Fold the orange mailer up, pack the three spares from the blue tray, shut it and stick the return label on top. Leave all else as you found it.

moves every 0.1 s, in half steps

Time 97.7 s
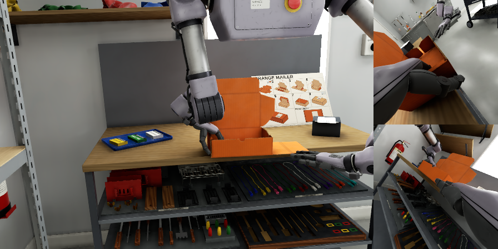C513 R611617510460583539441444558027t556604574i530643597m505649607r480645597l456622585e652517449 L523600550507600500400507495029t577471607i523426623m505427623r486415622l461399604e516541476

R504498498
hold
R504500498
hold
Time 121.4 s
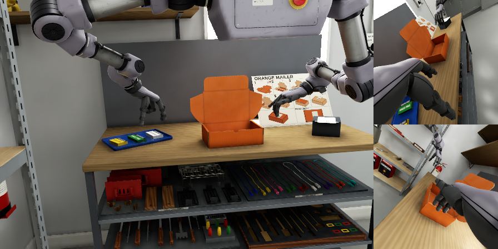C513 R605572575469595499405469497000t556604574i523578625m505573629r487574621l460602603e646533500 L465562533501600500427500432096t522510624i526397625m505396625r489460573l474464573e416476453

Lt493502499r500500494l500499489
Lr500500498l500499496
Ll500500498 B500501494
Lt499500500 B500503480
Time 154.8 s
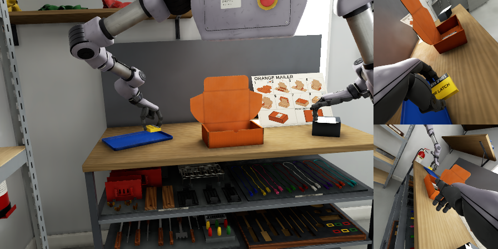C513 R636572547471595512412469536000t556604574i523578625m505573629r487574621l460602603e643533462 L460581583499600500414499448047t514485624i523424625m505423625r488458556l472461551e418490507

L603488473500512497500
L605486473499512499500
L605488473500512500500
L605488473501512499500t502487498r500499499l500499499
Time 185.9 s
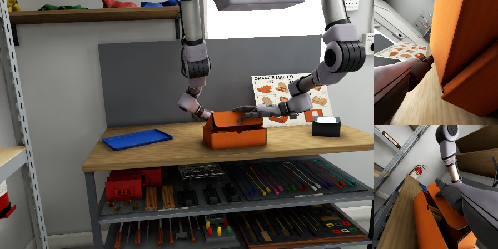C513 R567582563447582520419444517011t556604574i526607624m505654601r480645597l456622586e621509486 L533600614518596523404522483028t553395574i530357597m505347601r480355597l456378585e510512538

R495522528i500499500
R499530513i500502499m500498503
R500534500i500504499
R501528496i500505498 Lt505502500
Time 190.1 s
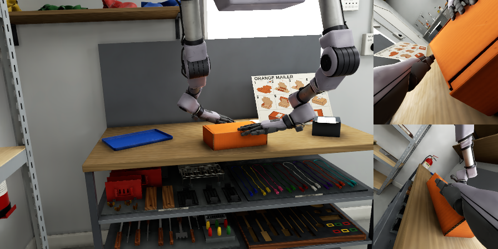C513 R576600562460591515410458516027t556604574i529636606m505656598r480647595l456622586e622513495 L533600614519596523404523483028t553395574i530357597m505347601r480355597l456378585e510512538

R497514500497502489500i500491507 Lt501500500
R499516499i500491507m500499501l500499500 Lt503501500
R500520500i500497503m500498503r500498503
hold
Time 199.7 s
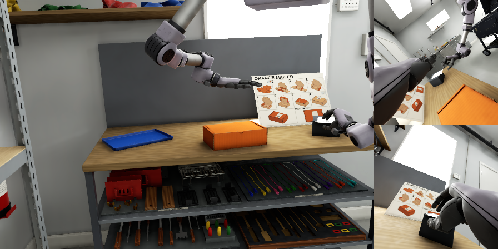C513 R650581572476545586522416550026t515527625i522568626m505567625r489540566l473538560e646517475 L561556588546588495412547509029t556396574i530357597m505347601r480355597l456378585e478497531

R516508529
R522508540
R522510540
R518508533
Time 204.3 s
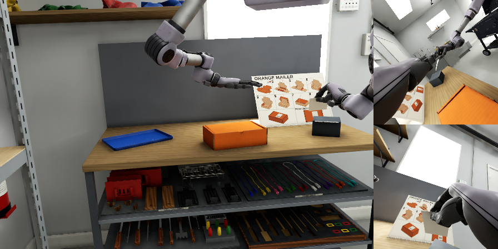C513 R638554574467545583517416552000t515542623i521552625m505554624r488543556l472540551e637512454 L561556588546588495412547509029t556396574i530357597m505347601r480355597l456378585e478497531

R407504525501476501500t503517493i499487494
R409506524500476500500
R421506519500480500500t504517493
R455502513500488500500
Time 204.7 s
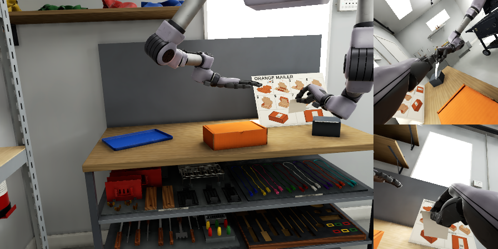C513 R620555578455544578510416553000t515542623i521551625m505554624r488543556l472540551e623513462 L561556588546588495412547509029t556396574i530357597m505347601r480355597l456378585e478497531

hold
R501500499t504515494
Rt503511496i499490496m500498499
B499502503
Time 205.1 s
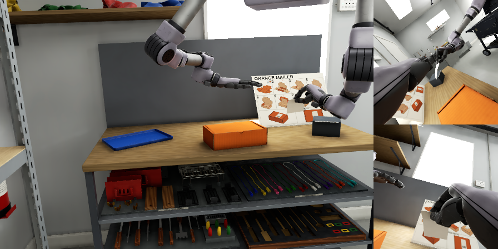C513 R619555578454544577509416554000t515542623i521552625m505554624r488543556l472540551e622513463 L561556588546588495412547509029t556396574i530357597m505347601r480355597l456378585e478496531

B496508514
B490518531
B484528548
B480534559
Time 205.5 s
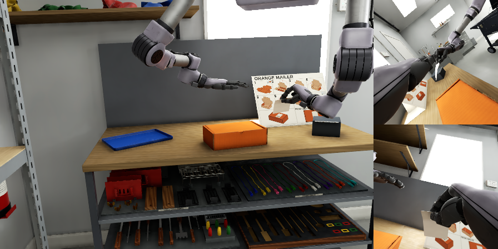C513 R601555580447544572503416554000t515542623i521552625m505555624r488543556l472540551e618513466 L542556585547588500412547499029t556396574i530357597m505347601r480355597l456378585e468497522

B478536564
B478536564
B481533557
B485526546
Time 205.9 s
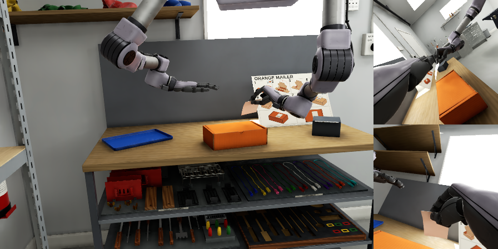C513 R572555580436544562495416554000t515542623i521552625m505555624r488543556l472540551e606513470 L512556574546588508413547485029t556396574i530357597m505347601r480355597l456378585e448496497

B491516529
hold
hold
hold
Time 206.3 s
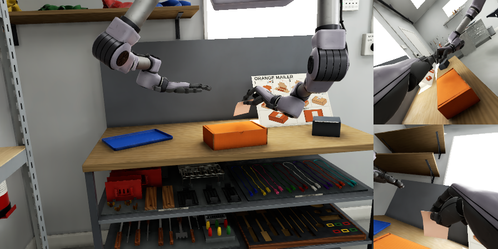C513 R564555579433545559492416554000t515542623i521552625m505555624r488543556l472540551e602513471 L505556571546588510414547481029t556396574i530357597m505347601r480355597l456378585e444496490

Ri499489495m500498500
hold
hold
R496502499
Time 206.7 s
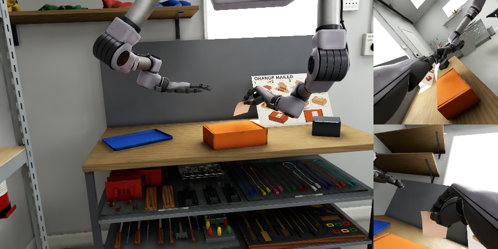C513 R564555579433544559492416554000t515542623i521551625m505555625r488543556l472540551e603513471 L505556571546588510414547481029t556396574i530357597m505347601r480355597l456378585e444497490

R472518495
R452534493 L504504501
R456544494500498500500 L524526509499494504500
R479550494 L550548520497488509500
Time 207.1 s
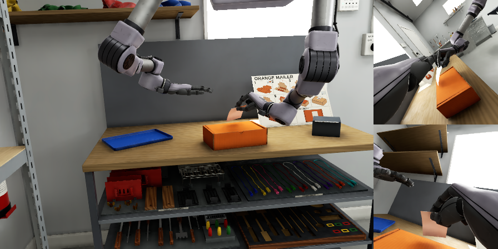C513 R555563578432544559492416554000t515542623i521551625m505555625r488543556l472540551e598514474 L508559572543589511413545478029t556396574i530357597m505347601r480355597l456378585e448500489

R501548490t504513495i499488495m500496498 L566560524496484510500
R507546487t504511496i499489495m500498498 L564562525496484513500
R505542486m500498499 L563560524496486513500
R508538486 L564560525497486511500
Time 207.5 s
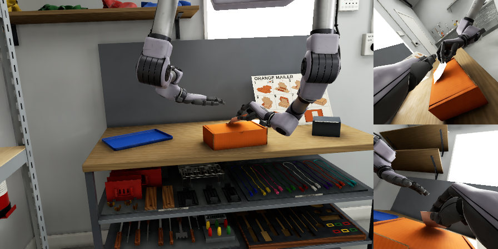C513 R556572575432544559491416554000t515542623i521551625m505555625r488543556l472540551e601515479 L521573577535593512413537467029t556396574i530357597m505347601r480355597l456378585e475513489

R510536487 L564560525497486511500
R507530490 L560560521497486511500
R503518494 L539558512497490509500
L514558500
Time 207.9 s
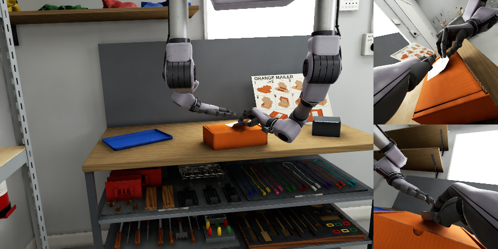C513 R558578573432545558491416554000t515542623i521551625m505555625r488543556l472540551e603516483 L532586581528595513414531459029t556396574i530357597m505347601r480355597l456378585e496516493

R499500499 L497550494
L497544494
L501536496
L501530496
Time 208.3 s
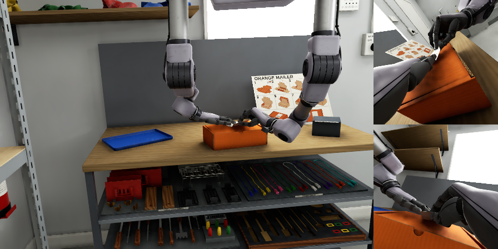C513 R558577573432545558491416554000t515542623i521551625m505555625r488543556l472540551e603516483 L531595580528595513414530459029t556396574i530357597m505347601r480355597l456378585e496517496

L500526497
L499524499i500501501m500501502
L500518497i500501502m500503504r500501501
Ri499488495 L500512497i500501502m500504505r500501502
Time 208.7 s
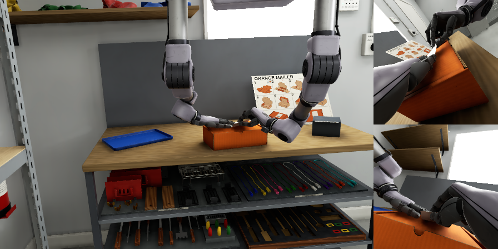C513 R558577573432545558491416554000t515542623i521551625m505555625r488543556l472540551e603516483 L532597580530594515415533460033t556396574i531354593m505343598r480353595l456378585e495517497

L500510497m500503504
Li499504505r500502503
Rt503508497i499491496m500499499 Li499505506m500505507
Rt501503499i500497499m500499500 Li499506508m500505506
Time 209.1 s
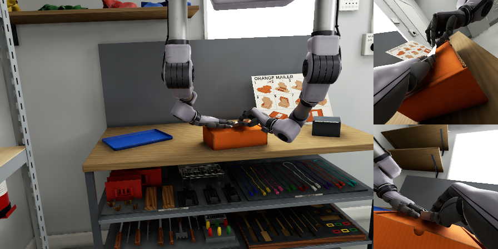C513 R558577573432545558491416554000t515541624i521551625m505555625r488543556l472540551e603516483 L532598580530594515415534460033t556396574i531354593m505343598r480353595l456378585e495517497

R500498500t500499500i500501500m500501500 Lm500506507r500503504
Li499506507m500507508r500504504
R500496500i500501500m500502500 Li499505506r500503504
Rt501500500i500502500m500502500 Li499505506m500507508
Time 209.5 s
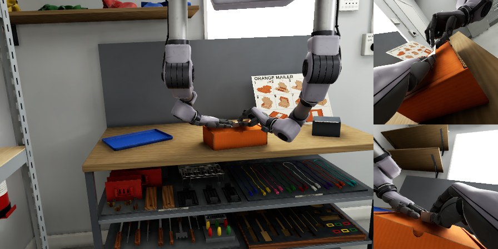C513 R558577574432545558491416554001t514539624i521553625m505556625r488543556l472540551e603516483 L532597580531594515415534460032t556396574i531355595m505344599r480354596l456378585e495517497

R500498500t501498500i500503500m500504500 Lm500508509r501504505
Rt502493500i501509500m500507500r500499503l500499502 Lr501504504
Rt502488499i501512500m500510500r500497506l500499504 Lm500508510r501505505
Rt502487499i501511500r500497507l500499505 Li499505505m500509510r500503503
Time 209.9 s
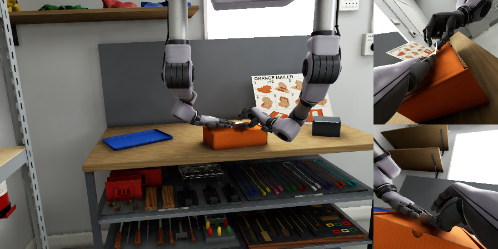C513 R558577574432545558491416554019t514530624i522563625m505564625r488541560l473539553e603516483 L532597580531594515415534460031t556396574i530356596m505345600r480354596l456378585e494517497

Rt502489499r500498506l500499505 Lm500508509r501505505
Rt503493500r500500505l500499504 Lm500510510
Rl500499503 Li499506505m500509509
R500500494l500499502 Lr501505505
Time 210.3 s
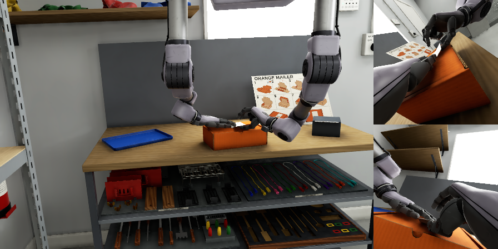C513 R558577574432545558491416554031t515521623i522567625m505567625r489540566l473538558e603516483 L532597580531594515415535460030t556396574i530357597m505346601r480356597l456378585e494517497

R500500489t503501501 Li499506505
R501500482 Li499504505m500509509r501505505
R504500476t503503501 Li500503504r501506506
R505502472t504504500
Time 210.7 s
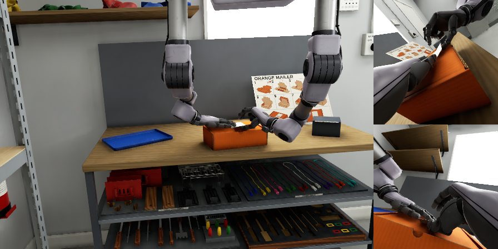C513 R558577572432544559491416553030t514522625i522567625m505567625r489540566l473537559e603516481 L532597580531594515415535461029t556396574i530357597m505346601r480356598l456378585e494517497

R508502471t504505500 Li499505505
R508500471 Li499506506m500509510r501506506
R510500466t504505499
R509500467t500503499 Li499504505
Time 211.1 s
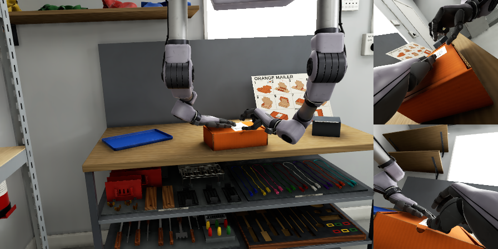C513 R560577566432545558491416554025t517527624i522567625m505567625r489540566l473537559e604515477 L532597580531594516415535461029t556396574i530358598m505346602r480357598l456378585e494517497

R504498484t498501500 Lr501505506
R500500494
Lm500508509
Lr501503504
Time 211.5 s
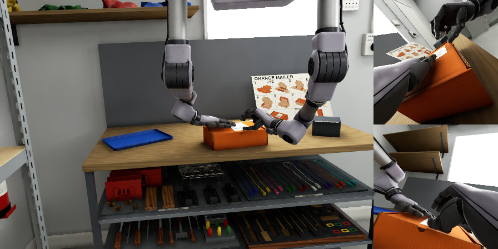C513 R560577565432545558491416554025t515527625i522567625m505567625r489540566l473537559e604515475 L532597580531594516415535461029t556396574i530357598m505346602r480356598l456378585e494517497

Lm500508508
Lm500509509
R501500501 Li499504504
Lm500509509
R501500501
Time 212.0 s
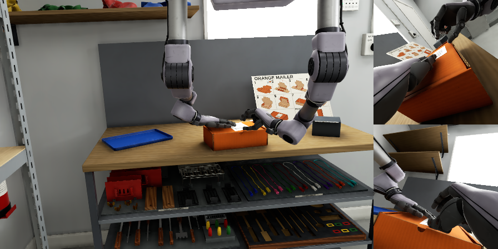C513 R560577565432545558491416554025t515527625i522567625m505567625r489540566l473537559e604515475 L532597579531594516415535461030t556396574i530357597m505346601r480356598l456378585e494517497

Lr501504504
Lm500510509
hold
R511494486 L497504497i500503504m500510510r500503503
R533482462 L496490499m500511510
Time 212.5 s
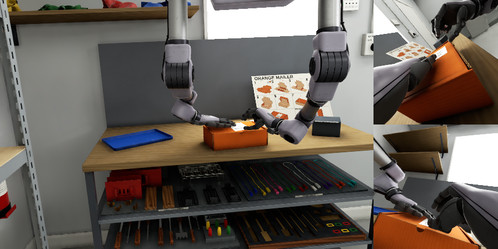C513 R562576563432545558491416554025t515527625i522567625m505567625r489540566l473537559e605515474 L532596580530594515415534461028t556396574i530358599m505348603r480357599l456378585e495517497

R552468453 L500480492m500511510
R561456470 L508476480i500501501m500509508r501500500
R569452488 L517480458497502503500i500498497r500498497
R576456501 L532490434i500497496m500501502r500497497
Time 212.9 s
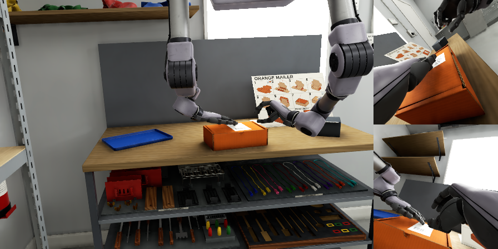C513 R575567557432545558491416554025t515527625i522567625m505567625r489540566l473537559e615510463 L534592573528595513414531461023t556396574i530359600m505358612r480357599l456378585e497516491

R579460506 L532504434499502501500m500494495
R579462509 L521516457m500492493
R558472511 L508524486500502500500i500499499m500492492
R526486508 L500530494m500494494
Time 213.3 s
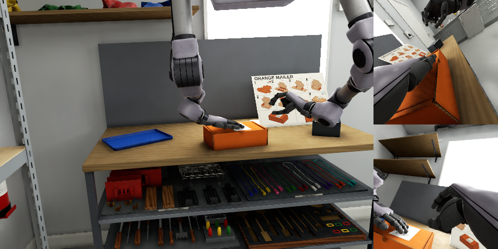C513 R590560559432545558491416554025t515527625i522567625m505567625r489540566l473537559e629507460 L538596565528595513413531461029t556396574i530357597m505348603r480355598l456378585e502514484

R504498501 L498526496m500498498
L497514497m500500501
Lr500501501
Li500502502r500502502
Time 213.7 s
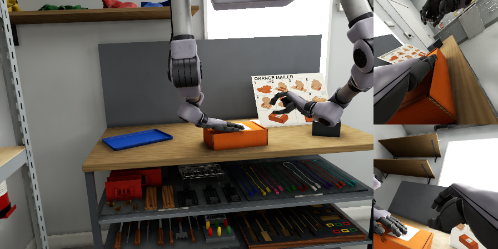C513 R590560559432545558491416554025t515527625i522567625m505567625r489540566l473537559e630506460 L538598565529595513413532462032t556396574i530355595m505344599r480353595l456378585e501515486

Lm500502502
Li500502503m500503503r500503504
Li500502503m500502502r500504504
L499486499i500503503m500504504r501504505
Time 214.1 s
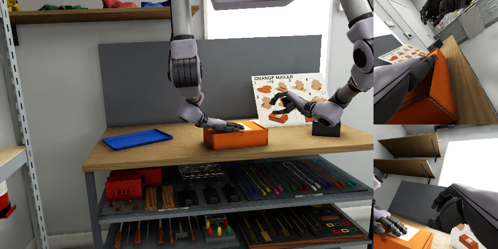C513 R590560559432545558491416554025t515527625i522567625m505567625r489540566l473537559e630507460 L538597565530595513413532462031t556396574i530356596m505344599r480354596l456378585e501515486

L500454497i500503503m500505506
L487436496499498501500i500501501m500503503
L462446491500496500500i500499499m500499500r500499499
L433464484500494500500
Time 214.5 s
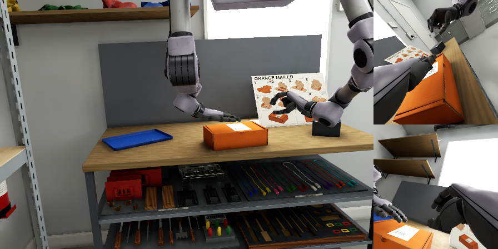C513 R590560559432545558491416554025t515527625i522567625m505567625r489540566l473537559e630507460 L535587564529595513414532460028t556396574i530358598m505348603r480357600l456378585e499513479

L417476477501494499500i500499499m500499499r500498498
L409480474500494497500m500499499r500499499
L406484474500492497500
L409484477501492499500m500500499
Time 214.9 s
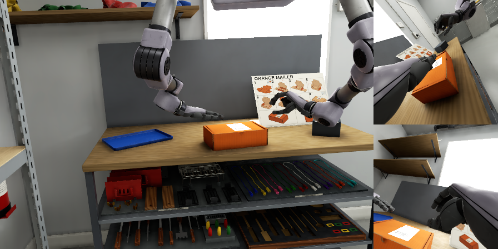C513 R590560559432545558491416554025t515527625i522567625m505567625r489540566l473537559e630507460 L514582558529594515417533455030t556396574i530357597m505345601r480355598l456378585e476507473

L409484477503492497500m500500499
L429488482501494499500m500501500
L464494491
L496500499
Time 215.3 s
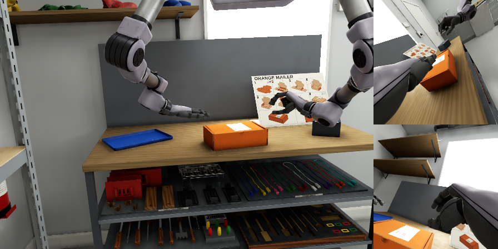C513 R590560559432545558491416554025t515527625i522567625m505567625r489540566l473537559e630507460 L502580555529594517419534453029t556396574i530357597m505347601r480355598l456378585e458498471

Lm500500501
hold
hold
hold
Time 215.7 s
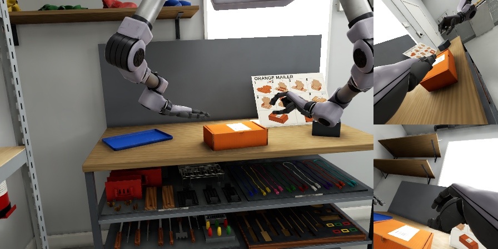C513 R590560559432545558491416554025t515527625i522567625m505567625r489540566l473537559e630507460 L502580556529594517419534453030t556396574i530357597m505346602r480355598l456378585e458499471

hold
hold
hold
hold
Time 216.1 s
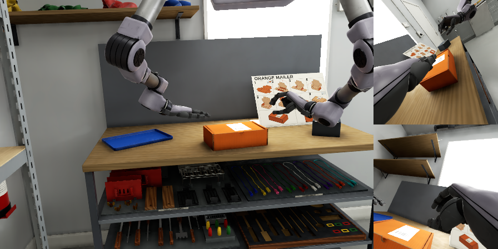C513 R590560559432545558491416554025t515527625i522567625m505567625r489540566l473537559e630507460 L502580556529594517419534453030t556396574i530357597m505347602r480355598l456378585e458499471

hold
hold
hold
hold
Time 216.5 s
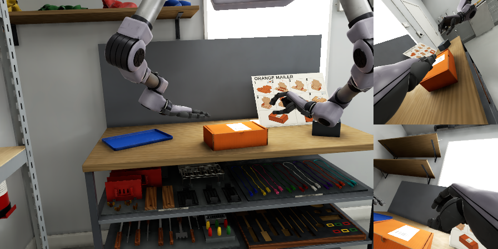C513 R590560559432545558491416554025t515527625i522567625m505567625r489540566l473537559e630507460 L502580556529594517419534453030t556396574i530357597m505347602r480355598l456378585e458499471

done
